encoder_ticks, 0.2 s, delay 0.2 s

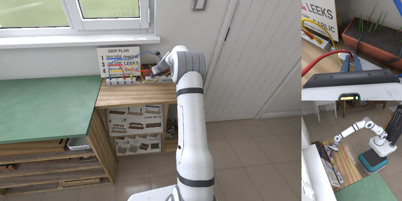R joints 10 43 74 43 36 -66, 828 -45 66, 59 31 -75, 45 -89 -1, 13. Torso joints 308. Camera 4 134 566, 73 -14 -66, -19 -98 0
2162,2538,2887,2536,2461,1295,13,308

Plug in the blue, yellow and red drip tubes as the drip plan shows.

2161,2546,2884,2527,2463,1302,0,307
